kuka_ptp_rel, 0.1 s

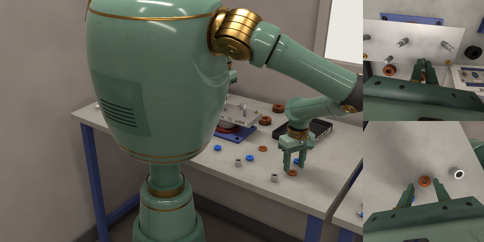R joints 42 61 -87 107 71 -71 16, 300 -314 31, 0 0 -100, -87 49 0, 48. L joints 68 18 -90 76 96 -92 79, 472 80 124, 0 0 -100, 15 99 0, 11. Torso joints 500. Base. Camera -816 -721 798, 70 55 -46, 61 -79 -3

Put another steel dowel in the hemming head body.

L: PTP_REL {A1 -0.25, A2 -0.09, A3 -0.03, A4 -0.28, A5 -0.28, A6 0.28, A7 -0.24}
L: GRIP(0.0)
